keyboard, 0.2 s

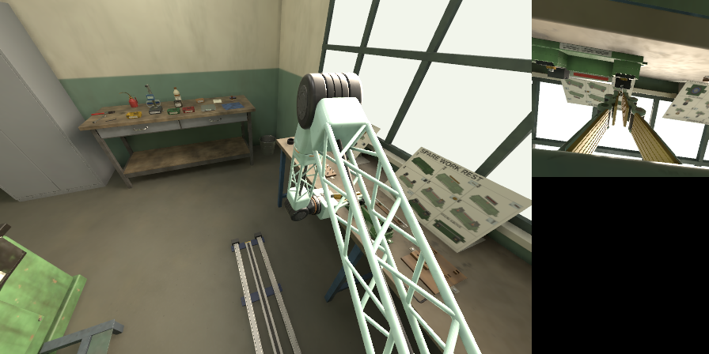R 450 629 622, 94 11 31, -32 2 95, 8. Base. Camera 728, 0 63 78, 100 0 0

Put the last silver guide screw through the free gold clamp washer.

> x8
